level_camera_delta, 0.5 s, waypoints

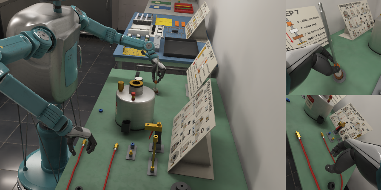R -191 754 899, 0 100 0, 91 0 41, 40, tips 15 19 124, 23 74 125, 6 74 125. L 135 785 1633, -19 87 -46, -90 4 43, 4, tips 15 -32 124, 16 -57 125, 7 -44 63. Base. Camera 868, 3 48 88, 100 -6 0

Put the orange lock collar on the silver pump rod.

R500500500500500500500t500500500i500500500m500500500 L500534499501500500496t501490497i502510496m500500500 B500500500
